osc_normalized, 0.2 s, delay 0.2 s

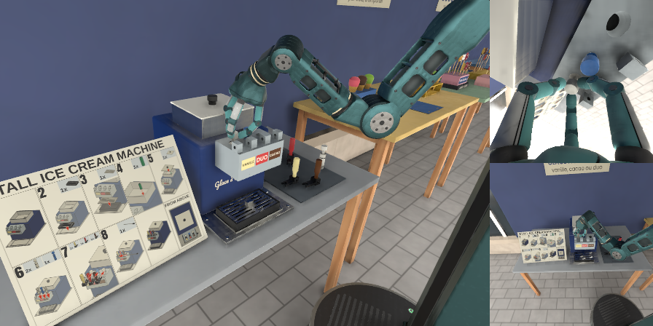R 548 194 1003, 24 17 -96, -92 37 -16, 23, tips 0 -19 152, 17 10 151, -17 10 152. Base. Camera 175 843 1312, 40 -78 -47, -87 -48 5

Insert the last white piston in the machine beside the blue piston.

[-0.037, -0.131, 0.095, -0.005, 0.012, -0.139, 0.37, 0.000, 0.000, 0.000, 0.000, 0.000, 0.000, 0.000, 0.000, 0.000, 0.000, 0.000, 0.000]
